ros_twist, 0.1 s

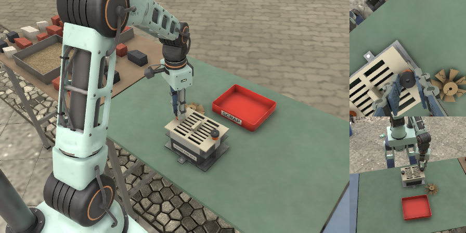R 464 126 131, 0 0 -100, 36 93 0, 26. Base. Camera -88 -404 812, 52 52 -68, 67 -74 -6

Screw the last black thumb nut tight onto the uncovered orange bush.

twist: {linear: {x: 0.002, y: 0.004, z: 0.005}, angular: {x: -0.02, y: -0.01, z: -2.27}}
gripper: {position: 0.017}
cmd_vel: {linear: {x: 0.000, y: 0.000}, angular: {z: 0.00}}
